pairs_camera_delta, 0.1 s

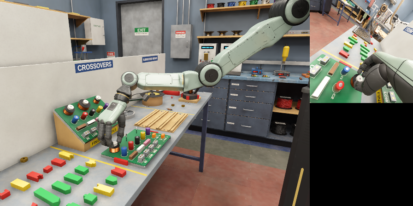R -166 156 795, -2 97 26, -57 21 -80, 26, tips 24 34 148, 31 80 150, 8 79 150, -13 48 79. Base. Camera 1279, 0 -96 -28

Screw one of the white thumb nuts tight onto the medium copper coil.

position x=+0 y=+0 z=+0 grip=-2 thumb thumb_x=-5 thumb_y=+1 thumb_z=+0 index index_x=+0 index_y=-3 index_z=+0 middle middle_x=+0 middle_y=-3 middle_z=+0 ring ring_x=+0 ring_y=+0 ring_z=+0 | base forward=+0 left=+0 turn_left=+0.0
